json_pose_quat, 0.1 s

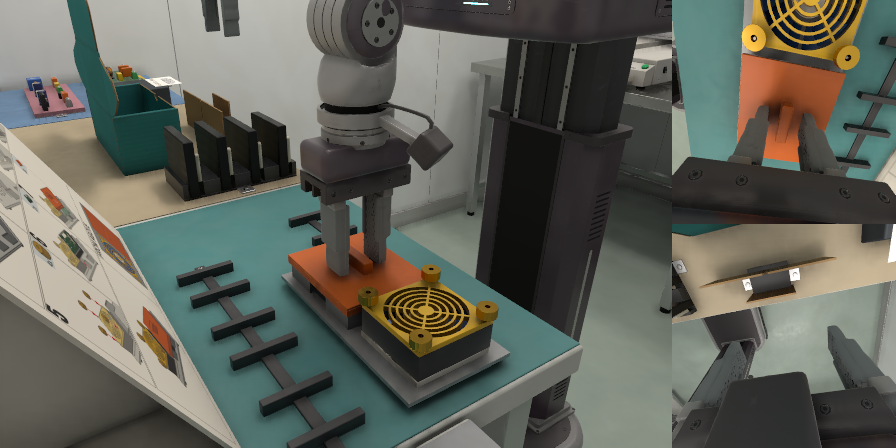R 322 -433 1059, 0 0 -100, 0 -100 0, 94. L 440 224 905, 0 1 -100, 100 0 0, 35. Base. Camera 698 618 1173, -46 -77 -45, -85 52 -2
{"right": {"position": [0.322, -0.433, 1.059], "rotation": [0.000, -1.000, 0.000, 0.001], "gripper": 0.094}, "left": {"position": [0.440, 0.224, 0.905], "rotation": [0.004, -0.706, -0.708, -0.005], "gripper": 0.035}, "base": [0.000, 0.000, 0.000]}

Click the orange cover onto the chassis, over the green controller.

{"left": {"position": [0.440, 0.224, 0.906], "rotation": [0.004, -0.705, -0.709, -0.005]}}
